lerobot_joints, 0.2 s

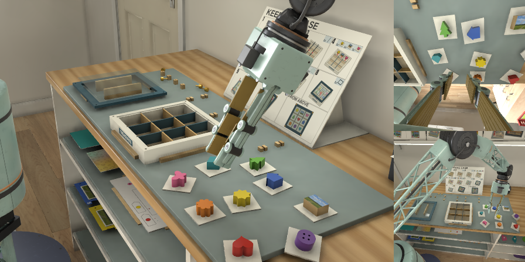R joints 90 50 79 -17 76 -31, -67 -790 104, -27 39 -88, -79 -61 -3, 41. Torso joints 48. Base. Camera -879 -1059 546, 84 33 -43, 37 -93 0
{"j1.pos": 90.3, "j2.pos": 49.9, "j3.pos": 78.6, "j4.pos": -16.6, "j5.pos": 75.9, "j6.pos": -31.0, "grip.pos": 23, "t1.pos": 47.6, "forward.pos": 0.0, "left.pos": 0.0, "turn_left.pos": 0.0}

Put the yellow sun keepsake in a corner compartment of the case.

{"j1.pos": 91.1, "j2.pos": 55.1, "j3.pos": 69.2, "j4.pos": -19.6, "j5.pos": 83.6, "j6.pos": -30.7, "grip.pos": 23, "t1.pos": 47.6, "forward.pos": 0.1, "left.pos": 0.1, "turn_left.pos": 0.0}
